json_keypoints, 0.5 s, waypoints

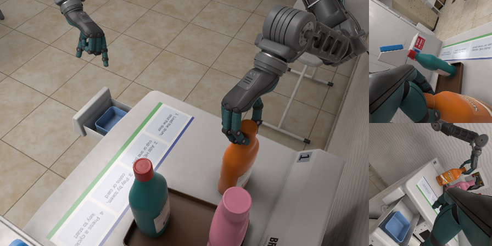R 543 -162 1113, 41 9 -91, -3 100 8, 66, tips 15 -8 124, 15 102 125, 6 43 74, -10 40 66. L 643 374 1217, 24 32 -92, -84 54 -3, 28, tips 15 -21 124, 20 -64 126, 3 -64 126, -12 -58 122. Camera 1031 465 1742, -52 -32 -79, -51 86 0
{"right": {"points": [494.7, -172.5, 1222.0, 545.0, -204.2, 1109.3, 542.0, -119.0, 1116.5], "thumb": [15.0, -8.1, 124.3], "index": [14.9, 101.6, 125.0], "middle": [6.3, 43.3, 74.1], "ring": [-10.1, 40.2, 65.7]}, "left": {"points": [614.4, 335.2, 1326.8, 622.4, 386.9, 1216.1, 663.0, 361.1, 1217.4], "thumb": [14.7, -21.2, 124.1], "index": [19.8, -64.3, 125.8], "middle": [3.4, -64.4, 125.8], "ring": [-12.3, -57.9, 121.9]}}

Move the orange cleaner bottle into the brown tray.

{"right": {"points": [494.8, -172.3, 1222.1, 545.0, -203.9, 1109.4, 542.1, -118.8, 1116.6], "thumb": [15.0, -8.1, 124.4], "index": [14.9, 101.6, 124.7], "middle": [6.3, 43.4, 73.8], "ring": [-10.1, 40.9, 64.9]}, "left": {"points": [634.8, 304.5, 1365.8, 642.3, 353.3, 1255.2, 672.5, 339.6, 1256.2], "thumb": [18.2, -52.3, 114.1], "index": [19.9, -42.8, 117.8], "middle": [4.1, -53.8, 121.5], "ring": [-12.2, -57.1, 121.7]}}
